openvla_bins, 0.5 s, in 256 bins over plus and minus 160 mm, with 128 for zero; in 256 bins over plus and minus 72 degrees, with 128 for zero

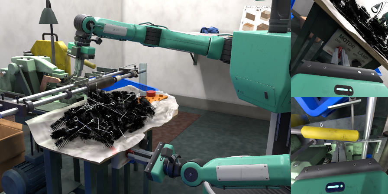R -287 -102 1258, -20 94 27, 87 30 -39, 1. L -39 182 938, -87 -16 47, 44 -68 59, 9. Base. Camera 1030, 2 -96 -27

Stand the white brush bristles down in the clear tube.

128 110 124 151 132 116 0 141 131 120 128 128 128 70 128 128 128
